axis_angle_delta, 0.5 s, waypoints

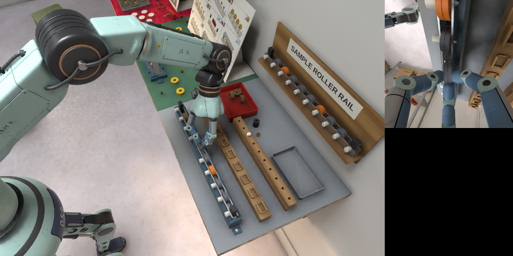R 535 2 98, -28 -37 -88, 87 -49 -7, 10, tips 0 -15 146, 11 6 146, -10 5 145. Base. Camera 363 -402 778, 19 55 -81, 92 -39 -5

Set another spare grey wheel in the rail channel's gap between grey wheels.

position: -0.8 0.0 -0.5; rotation: -0.03 -1.00 0.03 16.5; gripper: 0.0; thumb: 0.1 0.9 -0.4; index: -0.9 -1.0 -0.7; middle: 0.2 -0.1 -0.1
base: 0.0 0.0 0.0
